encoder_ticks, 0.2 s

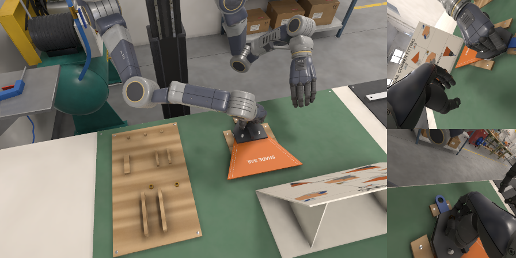R joints -21 63 -55 46 82 -83 -74, 397 206 11, -1 -1 -100, -64 77 0, 0, tips 18 37 105, 19 59 107, 7 43 70, -10 40 62, -21 40 56. L joints 89 21 -43 120 54 -92 -56, 401 378 96, 33 18 -93, -83 52 -20, 30, tips 15 -24 125, 21 -69 126, 4 -69 125, -12 -70 122, -27 -72 109. Torso joints 625. Base. Camera 909 -79 699, -61 11 -78, 22 98 -3
1811,2763,1424,2577,2984,1107,1207,0,18,37,105,19,59,107,7,43,70,-10,40,62,-21,40,56,3056,2283,1562,3415,2666,998,1412,30,15,-24,125,21,-69,126,4,-69,125,-12,-70,122,-27,-72,109,625,0,0,2048

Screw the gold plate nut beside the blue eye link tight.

1896,2701,1381,2759,2878,1226,1513,0,19,45,100,20,50,102,7,43,67,-10,40,59,-21,40,54,3056,2281,1562,3415,2665,999,1410,30,15,-24,125,21,-69,126,4,-69,126,-12,-70,122,-27,-72,109,625,0,0,2048
